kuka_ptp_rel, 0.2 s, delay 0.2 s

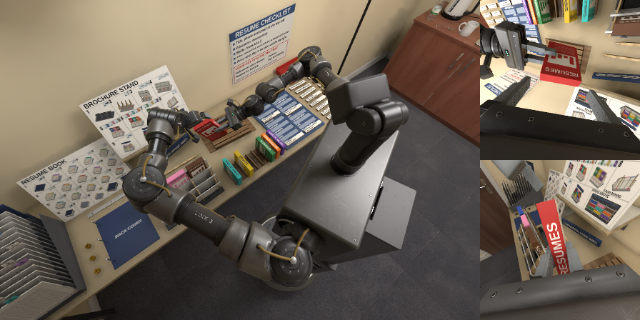R joints 74 50 -101 115 -7 -24 -103, 585 -139 327, 62 62 -48, 73 -68 6, 24. L joints 99 11 -99 77 -46 16 130, 621 -60 418, 11 -61 -79, 61 67 -43, 110. Torso joints 921. Base. Camera 120 348 1184, 28 -40 -87, -85 -53 -3

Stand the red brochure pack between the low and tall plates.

R: PTP_REL {A1 0.06, A2 -0.15, A3 -0.26, A4 -0.31, A5 0.32, A6 0.24, A7 -0.24}
R: GRIP(0.0)
L: PTP_REL {A1 -0.06, A2 -0.10, A3 -0.07, A4 -0.25, A5 0.03, A6 0.11, A7 -0.11}
L: GRIP(110.0)
